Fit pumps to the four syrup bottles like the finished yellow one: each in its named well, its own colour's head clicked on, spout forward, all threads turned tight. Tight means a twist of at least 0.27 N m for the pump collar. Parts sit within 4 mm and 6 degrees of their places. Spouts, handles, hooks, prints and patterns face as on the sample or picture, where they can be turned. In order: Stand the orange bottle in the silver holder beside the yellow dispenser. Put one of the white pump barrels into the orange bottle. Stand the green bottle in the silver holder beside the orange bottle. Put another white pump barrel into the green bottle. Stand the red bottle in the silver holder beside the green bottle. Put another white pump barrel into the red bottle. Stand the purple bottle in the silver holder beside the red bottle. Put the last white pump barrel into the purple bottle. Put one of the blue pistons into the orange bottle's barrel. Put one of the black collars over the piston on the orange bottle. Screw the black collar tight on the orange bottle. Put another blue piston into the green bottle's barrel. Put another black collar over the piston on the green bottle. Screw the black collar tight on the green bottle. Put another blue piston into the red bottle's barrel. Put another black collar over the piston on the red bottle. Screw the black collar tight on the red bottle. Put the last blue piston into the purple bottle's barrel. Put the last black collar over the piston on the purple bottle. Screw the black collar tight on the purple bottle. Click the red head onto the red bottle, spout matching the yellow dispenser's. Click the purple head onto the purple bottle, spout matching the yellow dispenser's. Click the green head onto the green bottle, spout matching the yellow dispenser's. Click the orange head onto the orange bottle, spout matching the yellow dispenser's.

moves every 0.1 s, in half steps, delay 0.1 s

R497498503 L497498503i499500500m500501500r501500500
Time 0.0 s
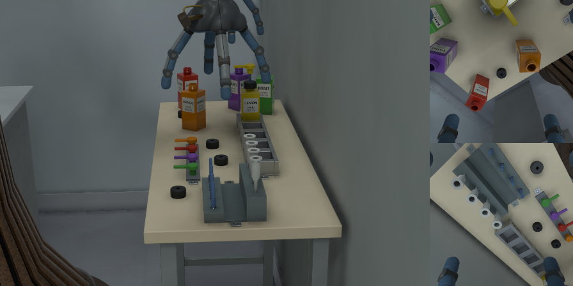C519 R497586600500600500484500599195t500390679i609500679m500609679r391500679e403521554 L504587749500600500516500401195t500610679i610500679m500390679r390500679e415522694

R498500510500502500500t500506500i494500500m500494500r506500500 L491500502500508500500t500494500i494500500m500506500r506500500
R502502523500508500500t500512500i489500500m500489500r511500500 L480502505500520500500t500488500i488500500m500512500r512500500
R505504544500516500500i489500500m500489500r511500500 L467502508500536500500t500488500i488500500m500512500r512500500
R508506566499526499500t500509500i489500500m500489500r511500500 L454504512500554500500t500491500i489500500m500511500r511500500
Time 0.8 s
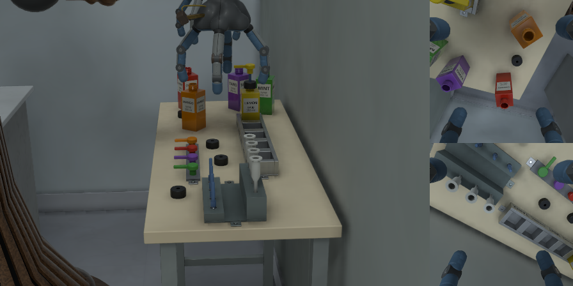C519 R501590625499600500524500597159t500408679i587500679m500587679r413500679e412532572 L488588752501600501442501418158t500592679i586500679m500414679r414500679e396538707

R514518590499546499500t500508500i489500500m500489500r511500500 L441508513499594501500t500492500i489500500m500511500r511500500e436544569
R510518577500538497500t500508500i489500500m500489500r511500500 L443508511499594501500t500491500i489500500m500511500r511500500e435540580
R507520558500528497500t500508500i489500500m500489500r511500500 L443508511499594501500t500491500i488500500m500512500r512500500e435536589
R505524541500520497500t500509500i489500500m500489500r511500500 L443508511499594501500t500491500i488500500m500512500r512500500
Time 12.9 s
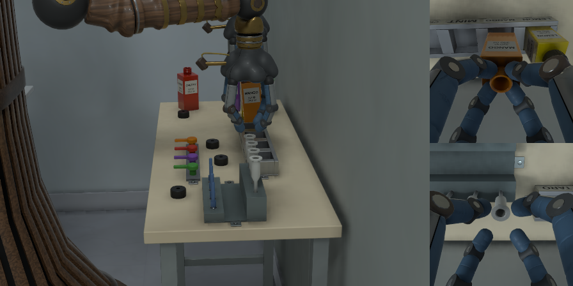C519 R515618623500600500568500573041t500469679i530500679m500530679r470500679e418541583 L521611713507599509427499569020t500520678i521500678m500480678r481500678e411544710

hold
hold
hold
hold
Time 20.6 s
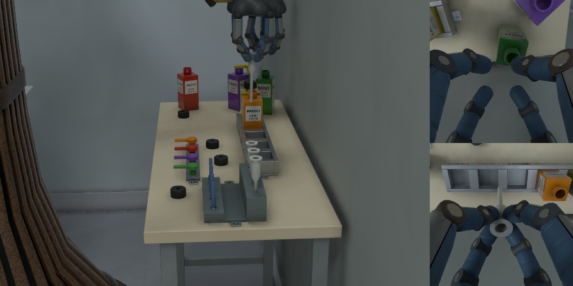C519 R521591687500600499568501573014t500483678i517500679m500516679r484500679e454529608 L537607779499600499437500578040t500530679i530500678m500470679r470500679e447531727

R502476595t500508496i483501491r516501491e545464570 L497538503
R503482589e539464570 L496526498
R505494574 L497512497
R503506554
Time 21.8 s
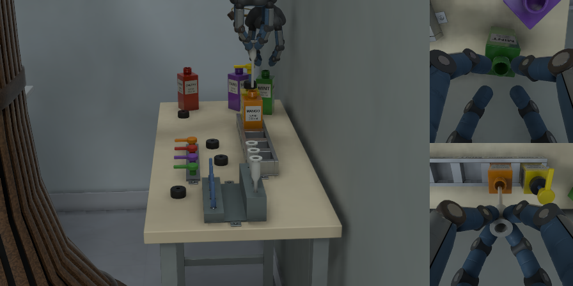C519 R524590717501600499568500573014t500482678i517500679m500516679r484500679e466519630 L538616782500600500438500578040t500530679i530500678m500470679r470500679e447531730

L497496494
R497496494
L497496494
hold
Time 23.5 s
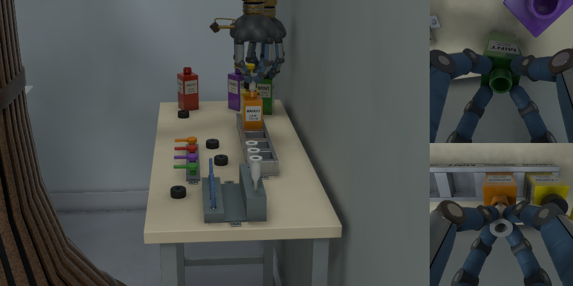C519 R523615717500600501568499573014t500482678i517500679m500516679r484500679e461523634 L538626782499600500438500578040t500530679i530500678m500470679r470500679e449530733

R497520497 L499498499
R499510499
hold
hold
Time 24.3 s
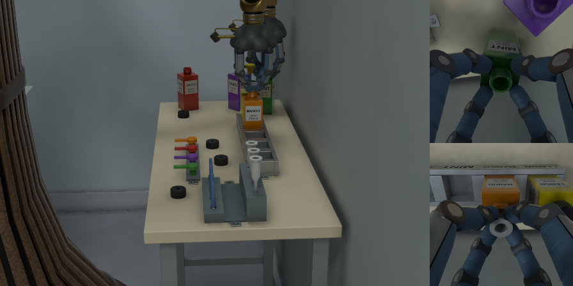C519 R524620716500600502568498573014t500482678i517500679m500516679r484500679e461523635 L538626782499600500438500578040t500530679i530500678m500470679r470500679e449530733

R499500496t500499500i501500500m500501500r499500500
Rt500498500i502500500m500502500r498500500
R497500497t500498499i502500499m500502499r498500499
R497500497t500495499i505500499m500506499r494500499
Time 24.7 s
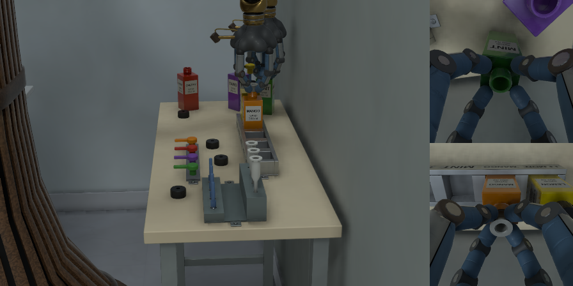C519 R524621716500600502568498573019t500480679i519500679m500518679r481500679e461523635 L538626782499600500438500578040t500530679i530500678m500470679r470500679e449530733

R497502497t500496500i505500499r495500499
R497502497t500498501i504500500m500504500r496500500
R496502498
R496506498i500500501
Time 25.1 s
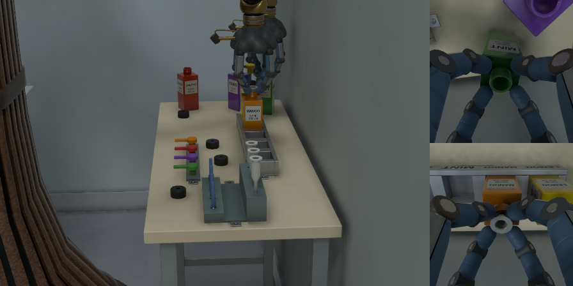C519 R524622716500600502568498573027t500476679i524500679m500523679r477500678e461523635 L538626782499600500438500578040t500530679i530500678m500470679r470500679e449530733

R497508497t500502499i496500499m500497499r503500499
R499510499t500503498i495500498m500495498r505500498
R499510499
R497508497t500502499m500497499r503500499
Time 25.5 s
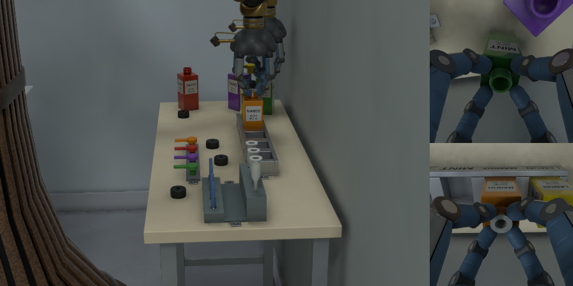C519 R524623716500600502568498573024t500478678i522500678m500521678r479500678e460523636 L538626782499600500438500578040t500530679i530500678m500470679r470500679e449530733

R497508497
Rt500504499i494500498m500495498r505500498
Rt500505498i493500497m500494497r507500497
hold
Rt500504498i494500497m500495498r506500497
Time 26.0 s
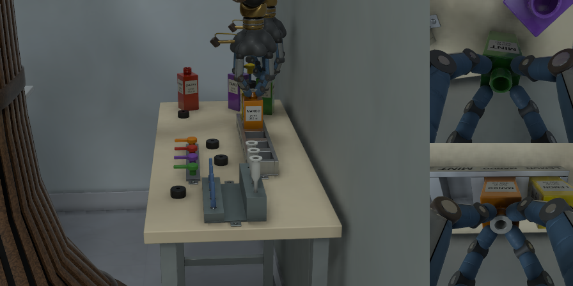C519 R524624716500600502568498573023t500478678i522500678m500520677r479500678e460523637 L538626782499600500438500578040t500530679i530500678m500470679r470500679e449530733

Rt500503499i496500499m500497499r504500499 Lt500497500i498500500m500503500r502500500
R496500496t500501500i499500500m500499500r501500500 Lt500495500i496500500m500505500r505500500
R496496496t500499500i501500500m500501500r499500500 Lm500505500
R497496497t500499500r499500500 L497496497t500495500i496500500m500506500r505500500
R497496497t500498499i502500499m500502499r498500499 Lt500495500i496500500m500506500r505500500
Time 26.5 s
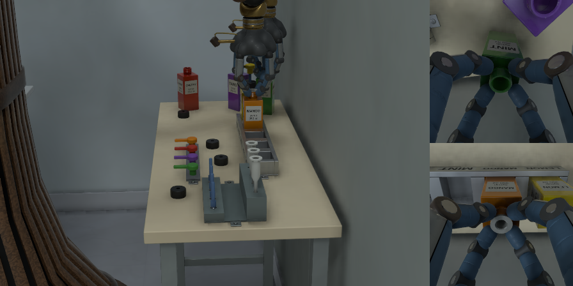C519 R524624716500600502568498573026t500477678i523500678m500522678r478500678e460523636 L538626782499600500438500578030t500525679i526500678m500475679r475500679e449530733

Rt500497500i502500500r497500500 Lt500495500i496500500m500506500r505500500
Rt500495500i505500500m500506500r494500500 Lt500495500i496500500m500503499r505500500
Rt500495501i505500501m500506501r494500501 Lt500500499i496500500m500501499r505500500
Rr495500501 Lt500498499i499500500m500504498r502500499
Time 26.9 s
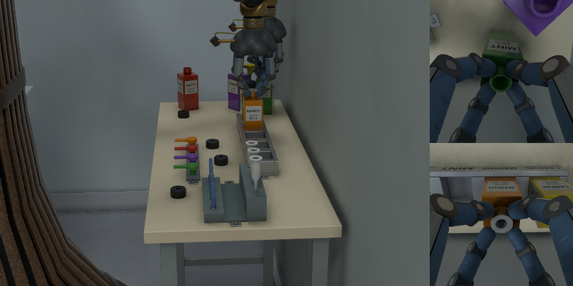C519 R524623716500600502568498573033t500473678i526500678m500525677r474500678e460523636 L538626782499600500438500578024t500521680i523500679m500477680r478500680e449530733

Rm500504501r497500501 Lt500487493i483500491m500521490r518500490
Rt500499500i502500500 Lt500476486i468500479m500536477r533500477
Lt500469479i458500468m500545466r543500467
Ri501500500r499500500 Lr541499468
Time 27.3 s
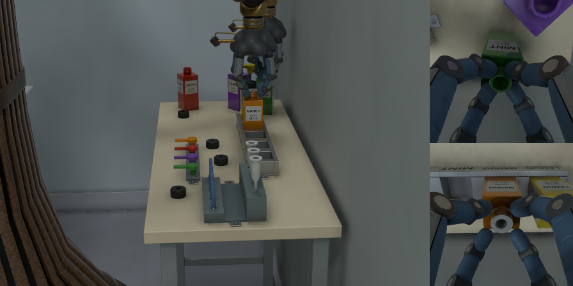C519 R524623716500600502568498573040t500470679i530500679m500530678r471500679e460523636 L538626782499600500438500578021t500520679i521500678m500479679r480501678e449530733

hold
Li461500470
Lm501543467
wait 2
L499494496
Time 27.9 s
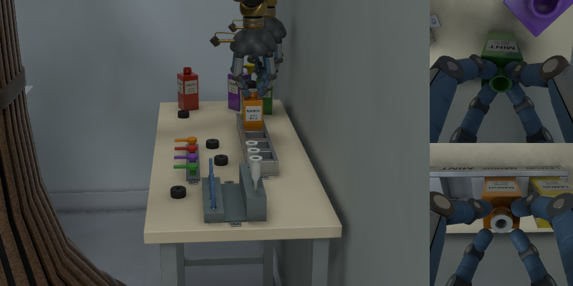C519 R524623716501600502568498573040t500470679i530500679m500530679r470500679e460523636 L538626782499600500438500578020t500519678i521500678m500480679r481501678e449530733

hold
hold
hold
R497484497 L496480498
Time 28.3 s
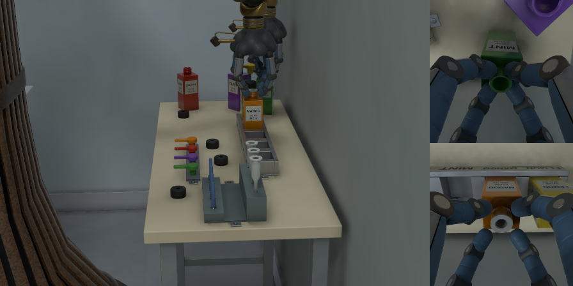C519 R524623716500600502568498573040t500470679i530500679m500530679r470500679e460523636 L538626782499600500438500578020t500519678i521500678m500480679r481501678e449530733

R497470494 L496462498499498499500
R498456489 L497436497500498497500e504494483
R495452477 L494414497501496499500e504494478
R494462452 L492396494i461502470e504496478
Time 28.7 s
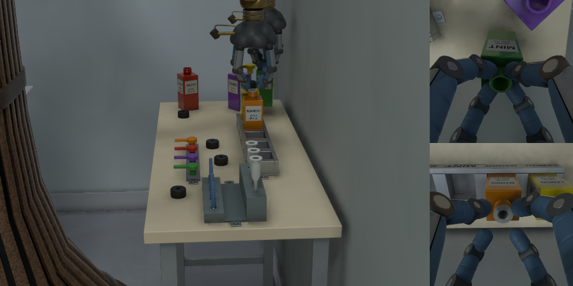C519 R524615714501600502568498573040t500470679i530500679m500530679r470500679e460524631 L538614782501600500436501577020t500519678i521500678m500480679r481501678e447531729

R492478426 L483392491501496501500e500498479
R492490408500500503500 L465398483501494499500e484506477
R492494396 L443412473501494499500e463518474
R490498393 L420440462501494501500e439534477
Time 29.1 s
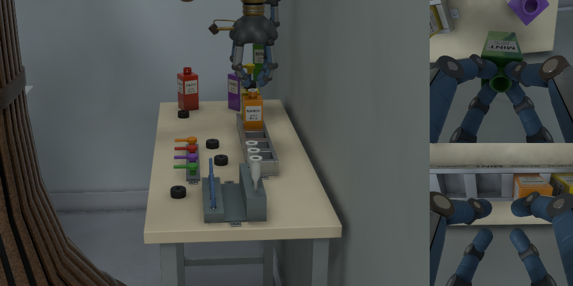C519 R522612696500600502568498573040t500470679i530500679m500530679r470500679e453530616 L531593779503600502433500575020t500519678i521500678m500480679r481501678e440534723

R490498396 L407466454501494501500e419542485
R491500400497500500500 L406486447500494500500e405542494
R492500402 L412494442500496500500e403538506
R491500406e468510453 L423496435500496500500
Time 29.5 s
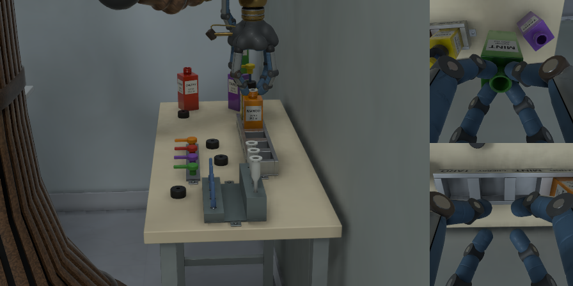C519 R521612676500600502568498573040t500470679i530500679m500530679r470500679e444535606 L514588769504600503431500572020t500519678i521500677m500480679r481501678e424542722

R493500409 L434496427499494501500
R493500406 L446496417499494501500
R492500402497502503500 L455496406500494500500
R491498398 L466494396500494500500
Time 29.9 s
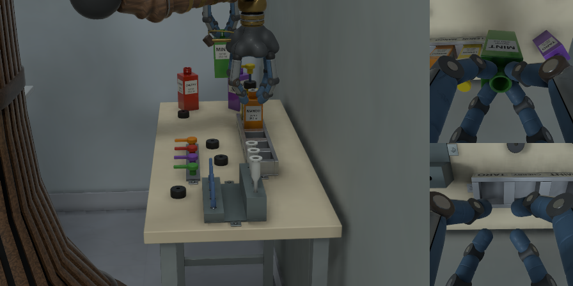C519 R519612656500600502568498573040t500470679i530500679m500530679r470500679e434538596 L501587753505600505428500569020t500519678i521500677m500480679r481501678e402549730

R492498396e465504461 L476492390500494500500
R492500396e468502462 L490492388500494500500
R491500395e469502463 L504494388499494499500
R491502398e472500466 L521494392499494499500
